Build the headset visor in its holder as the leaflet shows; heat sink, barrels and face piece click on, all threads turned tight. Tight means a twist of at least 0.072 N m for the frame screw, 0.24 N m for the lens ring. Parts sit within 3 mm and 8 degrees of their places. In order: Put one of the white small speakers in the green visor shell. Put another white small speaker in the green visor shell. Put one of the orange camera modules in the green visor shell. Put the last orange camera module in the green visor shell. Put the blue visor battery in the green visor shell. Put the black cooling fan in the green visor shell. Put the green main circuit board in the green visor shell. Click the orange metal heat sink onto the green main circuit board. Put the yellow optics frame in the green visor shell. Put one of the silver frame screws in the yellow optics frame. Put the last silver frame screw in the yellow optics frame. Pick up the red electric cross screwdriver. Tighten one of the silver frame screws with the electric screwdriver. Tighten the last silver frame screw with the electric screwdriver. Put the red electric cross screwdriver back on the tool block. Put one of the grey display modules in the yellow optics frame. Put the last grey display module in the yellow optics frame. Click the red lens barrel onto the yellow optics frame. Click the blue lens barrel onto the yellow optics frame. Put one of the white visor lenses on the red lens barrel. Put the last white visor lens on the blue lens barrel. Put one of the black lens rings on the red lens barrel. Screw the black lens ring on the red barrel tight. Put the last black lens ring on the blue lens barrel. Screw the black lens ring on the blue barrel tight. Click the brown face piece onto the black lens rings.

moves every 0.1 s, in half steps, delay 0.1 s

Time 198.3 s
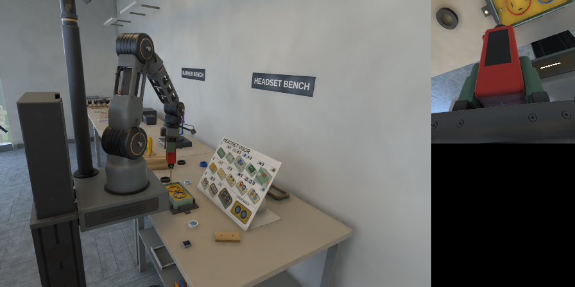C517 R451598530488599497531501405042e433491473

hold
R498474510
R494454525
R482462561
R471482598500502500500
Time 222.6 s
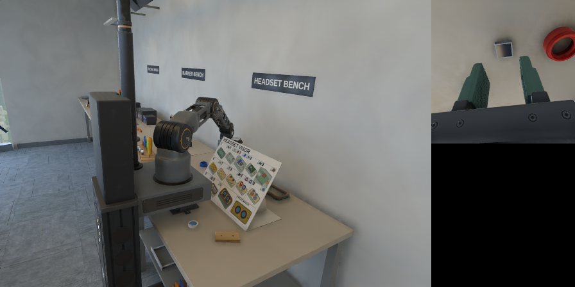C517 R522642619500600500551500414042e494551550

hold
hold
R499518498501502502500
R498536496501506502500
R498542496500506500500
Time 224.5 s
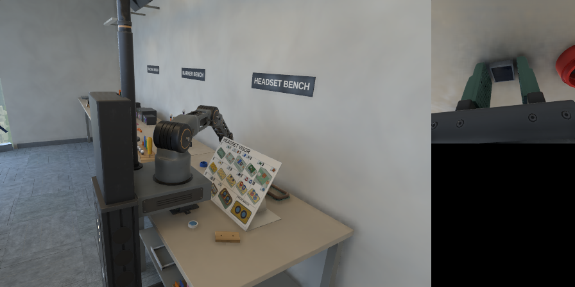C517 R522655619500600501549501413028e494560552

hold
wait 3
R500484500
R500468500
R500464500
R500470500
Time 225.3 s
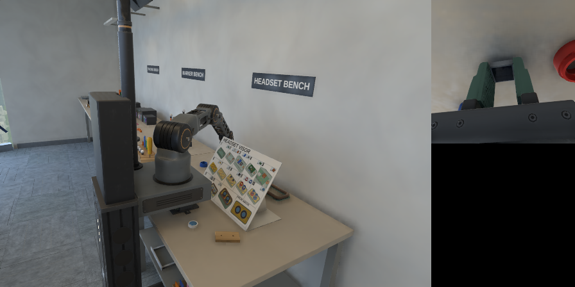C517 R522650619500600501549501413027e494555551

R500482500
hold
hold
hold
B497500500
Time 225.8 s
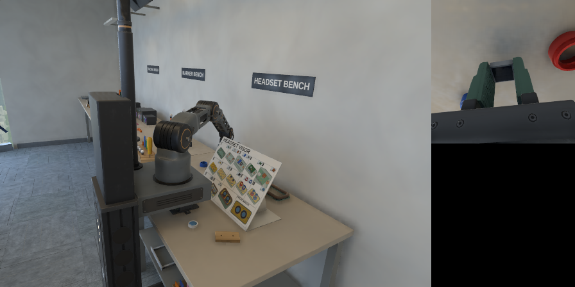C517 R522647619500600501549501413027e494554551

B487500500
B474500500
B461500500
B451500500
B444500500
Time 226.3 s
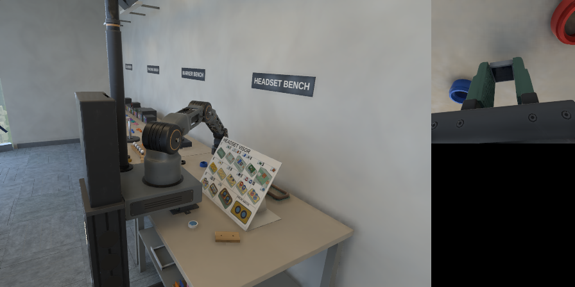C517 R508647611500600501549501413027e480554543

B441500500
B440500500
B444500500
B450500500
B460500500
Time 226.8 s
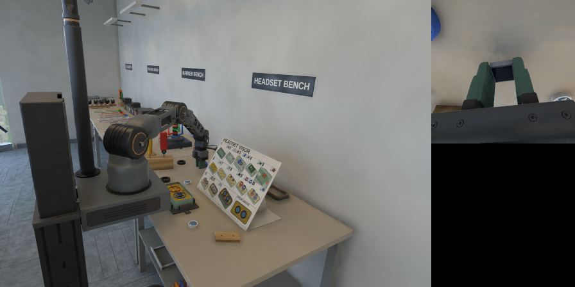C517 R483647596500600501549501413027e458554530

B472500500
B485500500
hold
hold
hold
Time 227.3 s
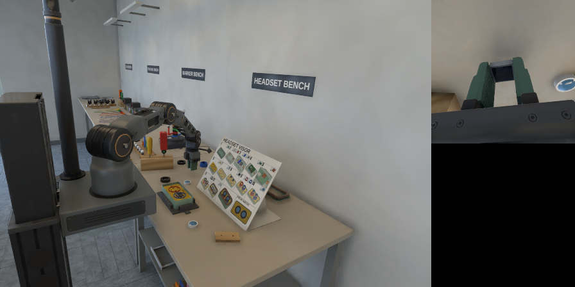C517 R474647591500600501549501413027e446554523

hold
hold
hold
R497478488
R494460472
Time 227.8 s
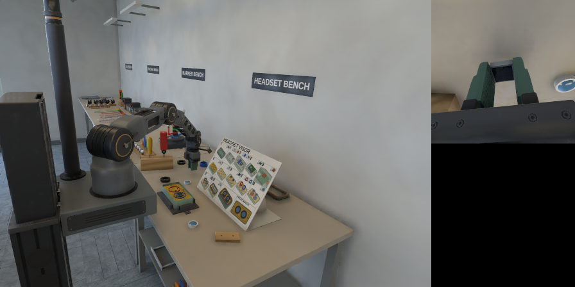C517 R474646590500600501549501413027e446551522

R486462438501500502500
R480476406
R475480390499498503500
R473480387499498503500
R476482388500500504500
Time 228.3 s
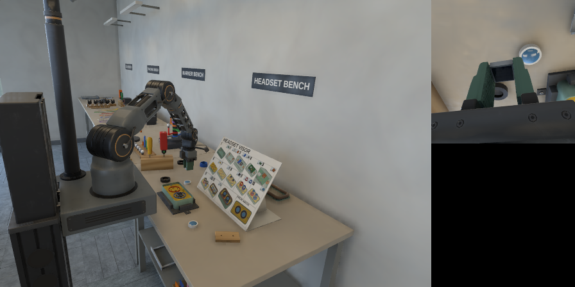C517 R469638566499600502549502413027e445526512

R476482388
R476482388499498503500
R473482387499498503500
R474482388499500503500
R477488394499500503500
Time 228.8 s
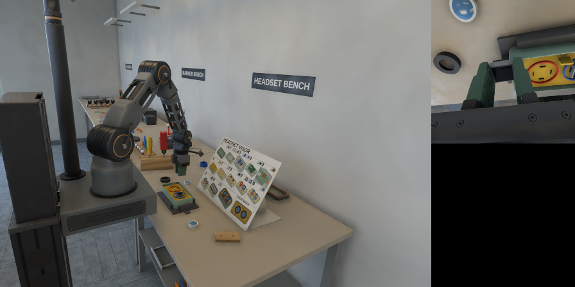C517 R462633535496600503549504413027e443509497

R482512414499500503500
R487536440
R494544472
R498540492
R500524500
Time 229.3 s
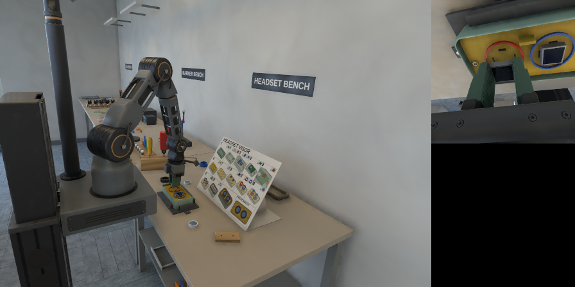C517 R459640521495600502549504413027e446510496

R500508500
hold
hold
hold
R500504500501498502500
R498510501501496502500
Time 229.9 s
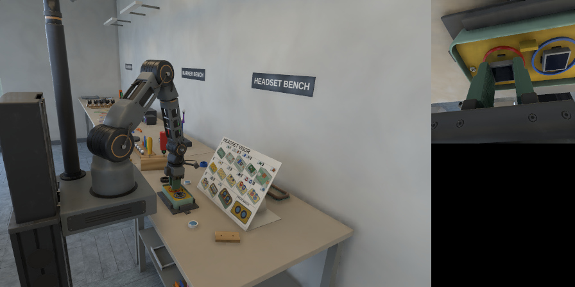C517 R459642521495600502550504413027e447511497

R500510500
R500506500
R502504499
R504504498499500498500
R502504499500500496500
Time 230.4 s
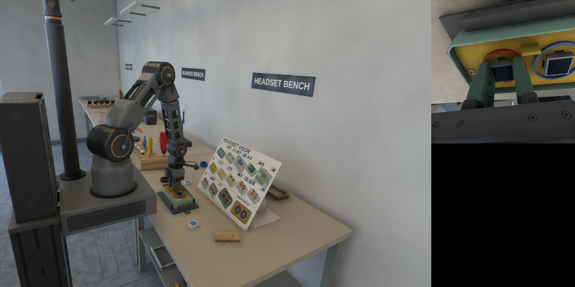C517 R459643521494600502551505414027e448512498

R500504500498500492500
R500504500497500493500
R498502501499500494500
hold
R500500500
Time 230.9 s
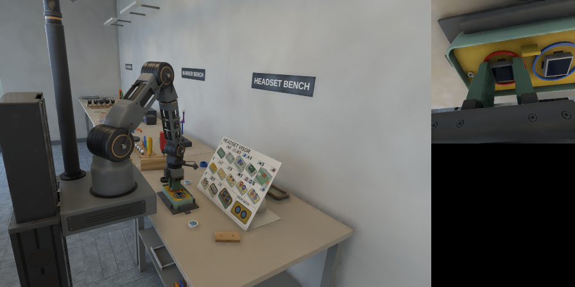C517 R459644521500600502551501414027e446512499

hold
hold
R500500500500500500510
R500500500500500500503
hold
hold
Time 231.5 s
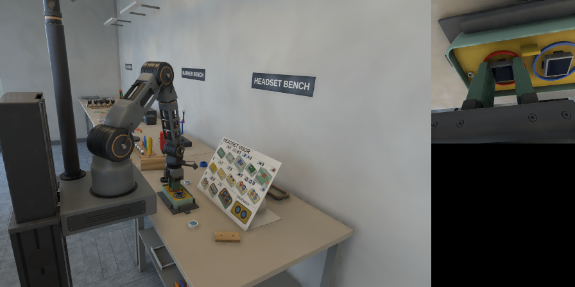C517 R459644521500600502551501414034e446512499

hold
hold
hold
hold
hold
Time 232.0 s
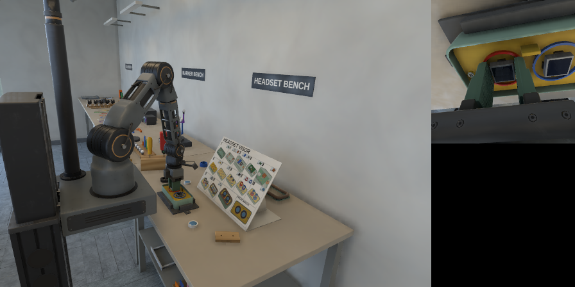C517 R459644521500600502551501414030e446513499

hold
R500474500
R500446500
R499420498
R501406497
R502400499
